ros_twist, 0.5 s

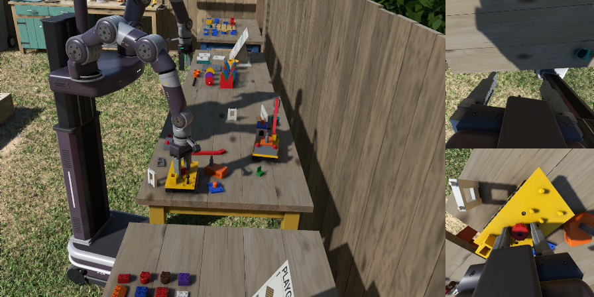R 467 -222 868, -1 1 -100, 37 93 1, 46. L 209 515 1070, 0 0 -100, 0 -100 0, 94. Base. Camera 953 -1505 1677, -22 86 -46, 96 26 4

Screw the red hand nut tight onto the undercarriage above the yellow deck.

right_twist: {linear: {x: -0.001, y: -0.001, z: -0.003}, angular: {x: -0.01, y: -0.01, z: 0.02}}
right_gripper: {position: 0.022}
left_twist: {linear: {x: 0.000, y: 0.000, z: 0.000}, angular: {x: 0.00, y: 0.00, z: 0.00}}
left_gripper: {position: 0.094}
cmd_vel: {linear: {x: 0.000, y: 0.000}, angular: {z: 0.000}}
